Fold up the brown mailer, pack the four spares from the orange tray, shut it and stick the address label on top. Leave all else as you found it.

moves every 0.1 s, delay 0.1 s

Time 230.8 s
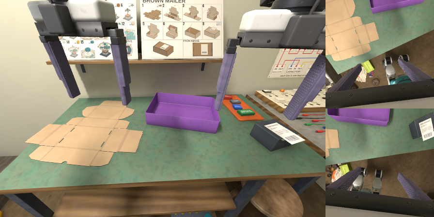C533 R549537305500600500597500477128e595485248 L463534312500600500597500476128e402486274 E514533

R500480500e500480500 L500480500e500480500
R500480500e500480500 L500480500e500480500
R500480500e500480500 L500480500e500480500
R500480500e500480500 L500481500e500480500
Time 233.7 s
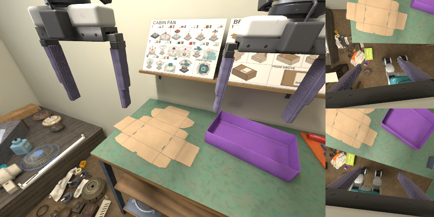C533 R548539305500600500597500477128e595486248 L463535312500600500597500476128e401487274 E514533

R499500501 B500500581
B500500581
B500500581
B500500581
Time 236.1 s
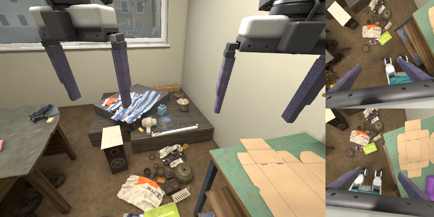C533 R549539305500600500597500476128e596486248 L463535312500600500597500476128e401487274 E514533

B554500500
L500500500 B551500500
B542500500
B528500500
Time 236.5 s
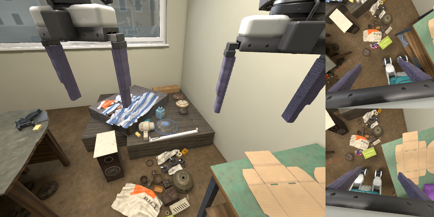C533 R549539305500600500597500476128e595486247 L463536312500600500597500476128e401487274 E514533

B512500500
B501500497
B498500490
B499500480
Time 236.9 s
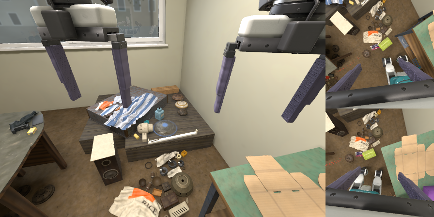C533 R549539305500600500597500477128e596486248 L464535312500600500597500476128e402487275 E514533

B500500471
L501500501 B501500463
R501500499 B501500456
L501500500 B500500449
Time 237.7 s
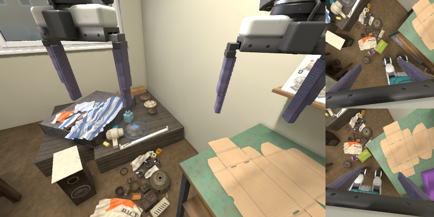C533 R549539305500600500597500476128e596486247 L464535312500600500597500476128e402487274 E514533

B500500424
L501500500 B500500422
B500500421
B500500420
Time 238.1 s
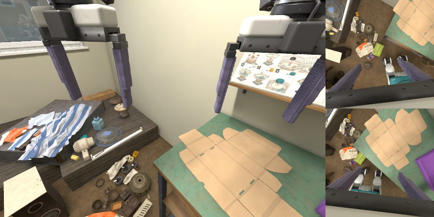C533 R549539305500600500597500476128e596486247 L464535312500600500597500476128e402486274 E514533

B500500421
B500500423
B500500426
B500500429
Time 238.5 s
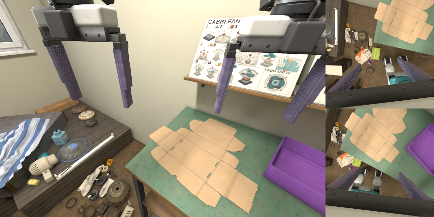C533 R549539305500600500597500476128e596486248 L464535312500600500597500476128e402486274 E514533

B500500433
B500500439
L499500500 B500500445
B500500452
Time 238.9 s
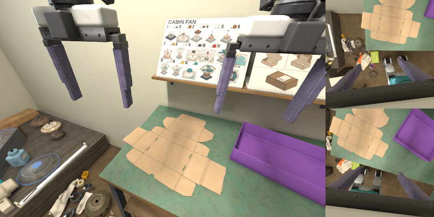C533 R549539305500600500597500476128e596486248 L464535312500600500597500476128e402486274 E514533

B500500459
B500500467
B500500476
L499500500 B500500485
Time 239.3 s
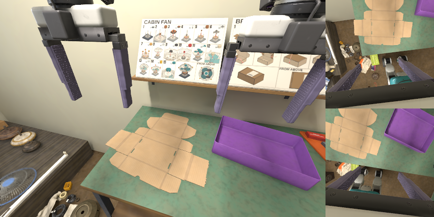C533 R549539305500600500597500476128e596486248 L464535312500600500597500476128e402487274 E514533

R499500501 L498500499 B500500493
hold
R499500500 L500500500
hold
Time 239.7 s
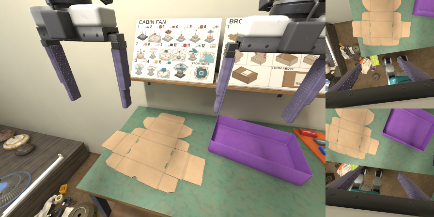C533 R549539305500600500597500476128e596486248 L463535312500600500597500476128e401487274 E514533

hold
hold
E499501
E490514
E471539
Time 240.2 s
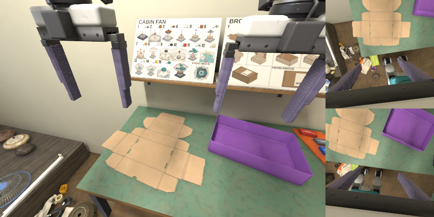C534 R548539305500600500597500478128e595485249 L463535312500600500597500477128e401486273 E514533

E453563
E446571
E457557
hold
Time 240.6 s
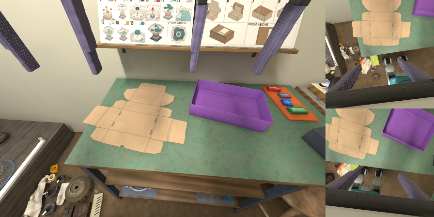C549 R530532316500600500600500498128e588479271 L446529306500600500600500497128e393480256 E502549

hold
hold
hold
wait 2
R499503500499502501460 L498503499499498501460
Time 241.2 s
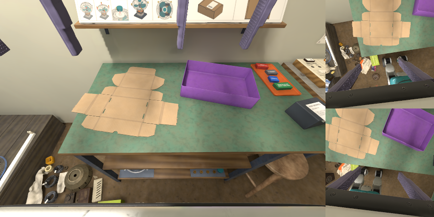C552 R527531318500600500600500501128e587478275 L443527304500600500600500501128e392479252 E500552

R496520501494515508460 L489520495494488506460
R492538502488529515460 L480537491489477511460
R490543502485535516460e524524508 L475542487488472513500
R488540500484535515460e523522505 L472540482489471514460
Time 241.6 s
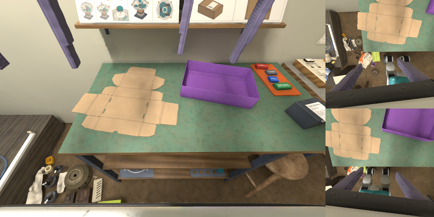C552 R525542319484598490595512471090e594485278 L437538301491599488596512524098e393479255 E500552

R485536498483535514460e522523504 L470537476490471514460
R484534498481535513479e520523503 L470533473491471514460
R483532498480535512500e518521501 L470530470493471514460
R482529497480535511500e518520499 L469527467494471514469
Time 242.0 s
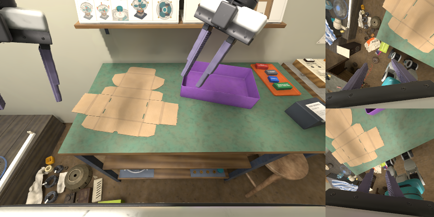C552 R518559318456588480562513423041e603495279 L424555290481592466571537559060e390482254 E500552

R482525497479534510500e516519499 L469522463496470514500
R482523498478533510500e514518499 L471519461499469513500
R481521499477533510500e512516498 L475515460503469510500
R481518499476533509500 L480512462506470506500
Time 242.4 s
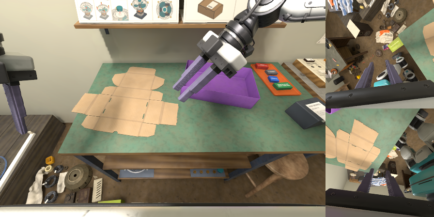C552 R510570317434572482514488402041e609503279 L411564273483587453529550582040e380487242 E500552

R481516500475533509500 L486510469508475503500e476520450
R482515502475532509500 L491508478509480502500e489508453
R484514504475532509500 L495506486509485500500e497502458
R484512504475532508500 L496504492509490499500e498503462
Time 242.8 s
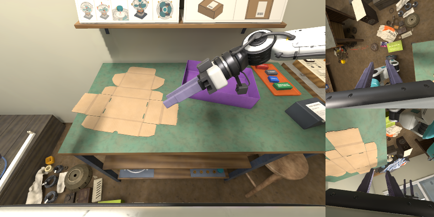C552 R502577317418558494471451418041e612509279 L406569261495592460495540592040e373493221 E500552

R485510505475532508500 L497503496510493498500
R486511506475532508500 L498503500512494496500
R489511507475532508500 L499502505516495494500
R490511507475531508500 L498501510520497492500
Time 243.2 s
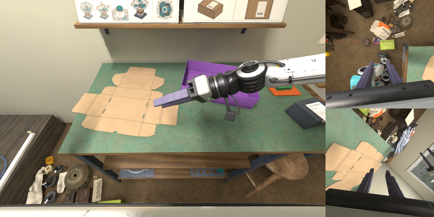C552 R495582319414549515449422465041e612513280 L405570260504597477486523596040e374496204 E500552

R492511507475532507500 L497499519525502489500
R495512507475533506500 L495496527528507488500
R497513506475533506500 L493496530528511488500
R499513506476533506500 L493497530526514489500
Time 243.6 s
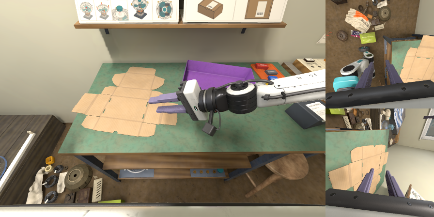C552 R492587322422551537455414524041e610520284 L403569270521597515492486599040e379506183 E500552

R500514506477533506500 L494501530523516490500
R501514506477534505500 L496506530521518492500
R502513506477534505500 L499512531519520493500
R502511504477534506500 L502518532516522495500
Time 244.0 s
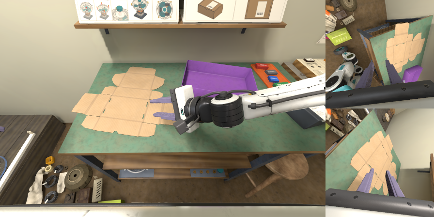C552 R492593324441562552487429570041e601528291 L401571283542582539512453587040e376518183 E500552

R501511503478535507500e472510516 L507525533513525497500
R500510502478535507500e471507515 L513530534511527499500
R500508501478535507500 L518534534508528503500
R500507499480532506500 L520533530506526507500
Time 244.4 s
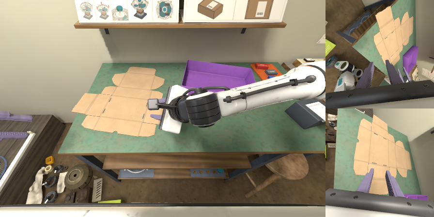C552 R492598325463576553535459584041e589532297 L405582298560573533540437566040e366527204 E500552

R500505498488520504500 L513520517503516506500
L504506505
hold
hold
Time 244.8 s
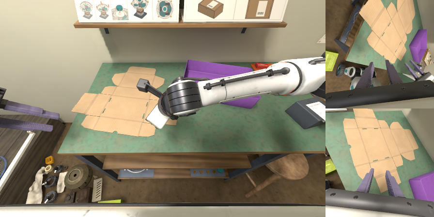C552 R492599324472582549557473578041e585534298 L409590305561576524556438554040e364529214 E500552

hold
hold
hold
R500500500499500500500 L499500499
hold
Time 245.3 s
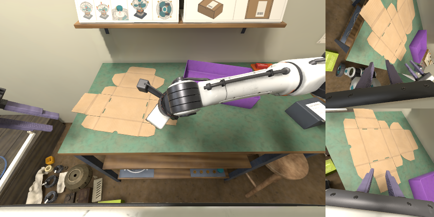C552 R492599324472582549557473578041e585534298 L409589305561576524556438554040e364529214 E500552

hold
hold
R499502499491515503500 L508513513501513506500
R499505497482530506500 L515526525502525513500
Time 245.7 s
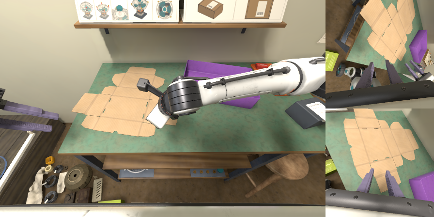C552 R492599325474585547564479574041e584535299 L410592307560578520562439549040e363530219 E500552

R498507495478535506500e480508505 L515528530502528517500
R499506492478535506500e481506504 L510522527502527520500
R499504489478535505500e483507503 L505516525503526522500
R499504489477535503500e482507503 L499512526503524523500
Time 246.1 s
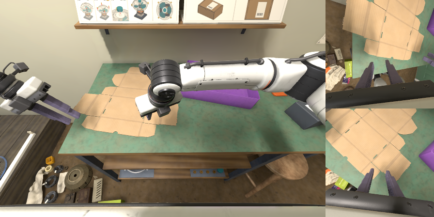C552 R491602321487596526595504532041e575538301 L415602318539592500591461515040e367536246 E500552

R499503489477535502500 L493505527504523525500e517498542
R499502489479532501500 L491500524505520524500
R500501493487519500500 L494498515503512514500
R500501497496506500500 L497500505501504505500
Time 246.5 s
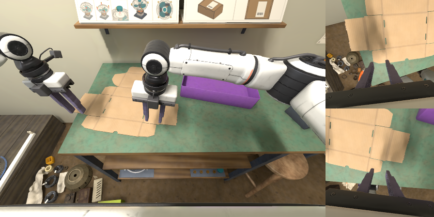C552 R491603317492600501599508486041e570541301 L412603328508600498599492486040e373535261 E500552

hold
hold
R500500501
hold
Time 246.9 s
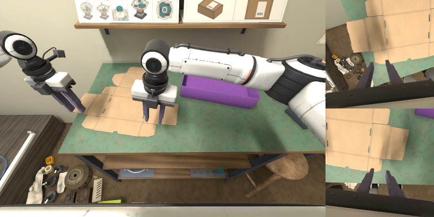C552 R491603317492600501599508485041e570541301 L412603328507600499599493485040e374535261 E500552

L501501500
hold
hold
hold
R497519500 L497519499
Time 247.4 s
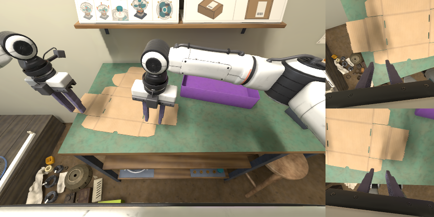C552 R491603317492600501599508486041e570541301 L412604328507600499599492486040e374535261 E500552

R494537499 L494537499
R494541499 L494542499
R496536500 L496536499
R499529500 L498529499
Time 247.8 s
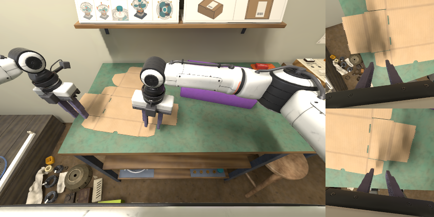C552 R489618316492600501599508486041e568550300 L410618328508600498599492486040e374540261 E500552

R500523500 L499523500
R500513500 L500513500
hold
hold
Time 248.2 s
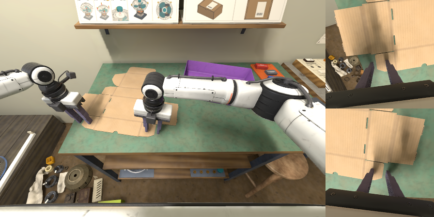C552 R489625317492600502599508486041e567553299 L409625328507600499599493486040e374542262 E500552

R497503500 L502504500
R494501501 L504502500
R491501501 L508502499
R490501502 L511502499
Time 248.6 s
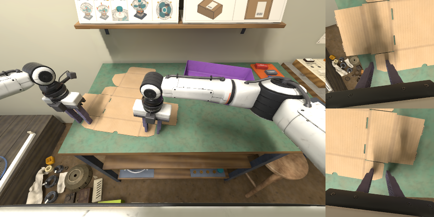C552 R488625317493600501599507486041e565552299 L410625328506600499599494486041e374542262 E500552

R492501501 L510502499
R496500501 L506501499
R497498500 L505499499
R497494501 L505496499
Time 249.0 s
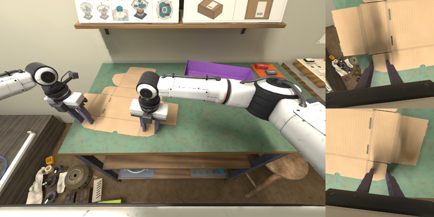C552 R486625317493600501599507486041e564552299 L412625328506600499599494486041e375542262 E500552

R496489501 L505490499
R495486500 L506486499e499493500
R492484501 L509484499e499493500
R490483501 L511484499e500493502
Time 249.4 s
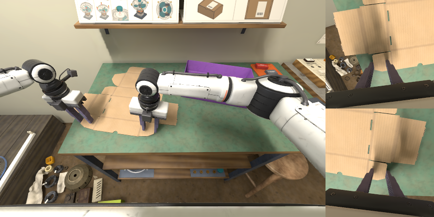C552 R486621317493600501599507486042e563550300 L412621327506600499599494486041e374540262 E500552

R487484502 L514486498
R485486502 L516487498
R483488502e488490502 L517489497
R486490502500500503500e494493501 L515491498499501496500
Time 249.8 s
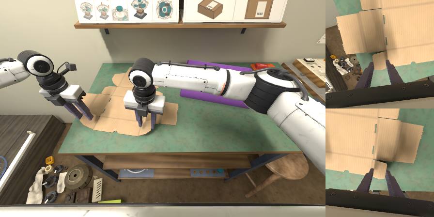C552 R482614318494600501599506486042e558546301 L416614327505600499599495486042e375538263 E500552

R498492500501500509500 L502493500498501490500
R513496498503500517500 L489496502498500483500
R522504498508501525500 L481504503500499474500
R522512498513503530500 L480511503502498467500
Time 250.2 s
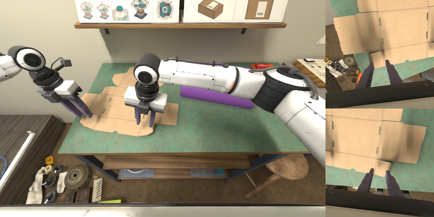C552 R484611317476597505596524486041e578551297 L414611327524597497596476486040e372539257 E500552

R514518499515505532500 L485518503504495465500
R506519500515506531500 L493519503506493466500
R497510501513507527500 L503511502506492470500
R489500502510506523500 L511501500504493476500
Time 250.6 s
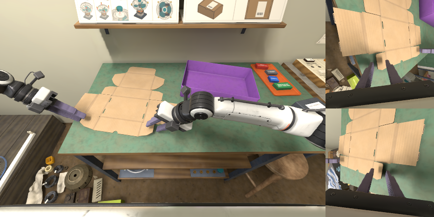C552 R489619317437573527573567489041e605568277 L409619328568573507573432490040e371548252 E500552

R484497503506504517500 L515497499501496483500
R484499503503502511500 L517498498500499489500
R489502502 L512502499500500495500
R497506501 L504505499
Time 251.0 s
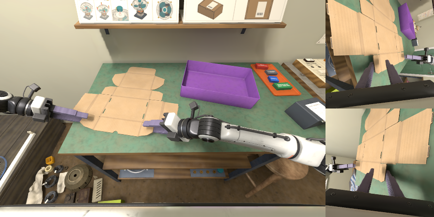C552 R483618318424555536556583491041e605576270 L415618328583555512556417492040e372552251 E500552

L501505500
R500504501500500500500
hold
hold
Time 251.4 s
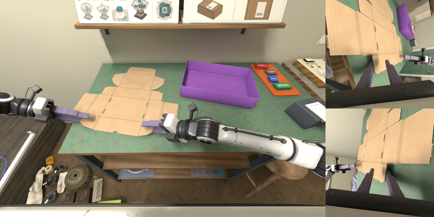C552 R482619318424554536555583492040e605577270 L415619328583554513555417492039e372552252 E500552

R500504501500500499460 L501505500499500500460
hold
hold
L501502500
